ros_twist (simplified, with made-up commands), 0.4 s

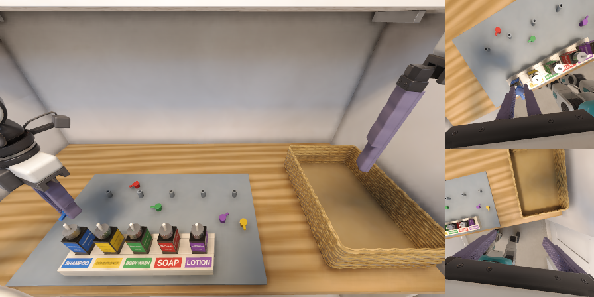R 405 -173 393, 0 0 -100, 0 -100 0, 128. L 251 453 200, 1 -1 -100, 1 -100 1, 22. Base. Head 20 37. Camera 151 30 562, 75 27 -60, 34 -94 0

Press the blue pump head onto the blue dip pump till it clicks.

right_twist: {linear: {x: 0.000, y: 0.000, z: 0.000}, angular: {x: 0.00, y: 0.00, z: 0.00}}
right_gripper: {position: 0.128}
left_twist: {linear: {x: -0.049, y: 0.026, z: -0.021}, angular: {x: 0.01, y: 0.01, z: 0.14}}
left_gripper: {position: 0.013}
cmd_vel: {linear: {x: 0.000, y: 0.000}, angular: {z: 0.000}}
head: {pan: 0.00, tilt: 0.00}
